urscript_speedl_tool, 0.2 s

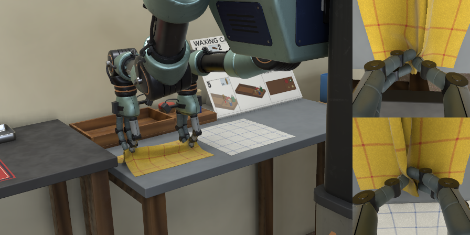R 12 486 1371, 0 100 0, -53 -1 85, 3, tips 0 -12 144, 12 1 146, -12 17 145. L -151 457 1276, -1 100 1, 53 1 -85, 0, tips 0 10 145, 12 -2 147, -12 -7 145. Base. Camera 510, -2 29 96, 100 5 0

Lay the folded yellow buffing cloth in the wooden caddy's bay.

speedl(in_tool([-0.016, 0.018, -0.073, 0.00, 0.00, 0.05]), a=5) # right
rq_move(255) # right
set_thumb([0.000, 0.000, 0.000]) # right
set_index([0.000, 0.000, 0.000]) # right
set_middle([0.000, 0.000, 0.000]) # right
speedl(in_tool([0.010, -0.013, 0.002, -0.01, 0.00, 0.04]), a=5) # left
rq_move(255) # left
set_thumb([0.000, 0.000, 0.000]) # left
set_index([0.000, 0.000, 0.000]) # left
set_middle([0.000, 0.000, 0.000]) # left
set_base([0.000, 0.000, 0.00])
